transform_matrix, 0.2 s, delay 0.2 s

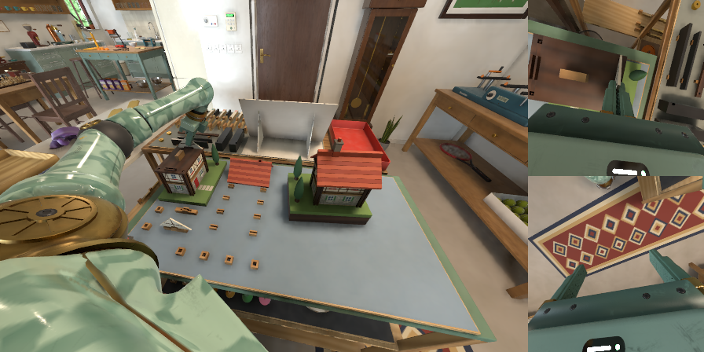R 229 -489 243, 1 -1 -100, 95 33 0, 110. L 420 659 177, -22 39 -89, 86 51 1, 3. Base. Head 39 42. Camera 140 53 537, 58 47 -67, 63 -77 0
right matrix: -0.326 0.945 0.006 0.229 0.945 0.326 -0.007 -0.489 -0.009 0.004 -1.000 0.243; gripper: 0.110
left matrix: -0.462 0.858 -0.224 0.420 0.765 0.513 0.389 0.659 0.449 0.009 -0.893 0.177; gripper: 0.003
base: 0.000 0.000 0.000
head: 0.686 0.732

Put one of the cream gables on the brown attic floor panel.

right matrix: -0.325 0.946 0.007 0.229 0.946 0.325 -0.008 -0.489 -0.010 0.004 -1.000 0.243
left matrix: -0.461 0.859 -0.224 0.420 0.764 0.512 0.391 0.659 0.451 0.009 -0.892 0.177; gripper: 0.016
